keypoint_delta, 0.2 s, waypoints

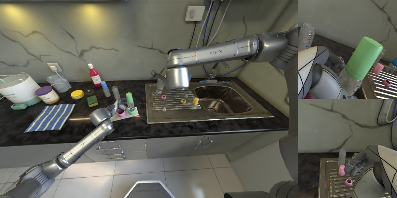R 59 368 463, -38 89 27, 43 -9 90, 63, tips 12 11 134, 26 91 135, 7 91 135, -11 44 71. L -121 524 470, 82 50 27, 30 3 -95, 37, tips 14 -23 134, 25 -74 135, 7 -78 136, -12 -78 132. Camera 1466, 0 70 71, 100 0 0

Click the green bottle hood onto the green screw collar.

R460513532491496484482498498t500500500i500500500m500500500r500500499 L498501503502500490502500499t500502500i500496500m500496500r500496500
